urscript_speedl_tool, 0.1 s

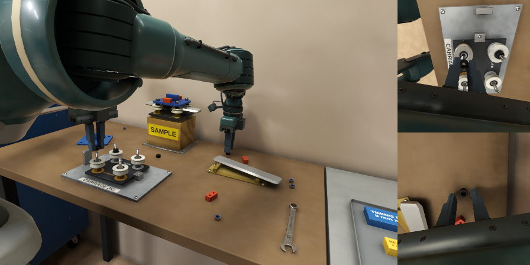R 128 340 856, 0 100 0, 41 0 91, 27. L -260 268 644, 0 100 0, 64 0 77, 15. Base. Camera 365, 2 32 95, 100 -6 0

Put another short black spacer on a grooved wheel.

speedl(in_tool([0.000, 0.000, 0.000, 0.00, 0.00, 0.00]), a=5) # right
rq_move(193) # right
speedl(in_tool([-0.001, -0.001, 0.015, 0.00, 0.00, 0.00]), a=5) # left
rq_move(255) # left
set_base([0.000, 0.000, 0.00])
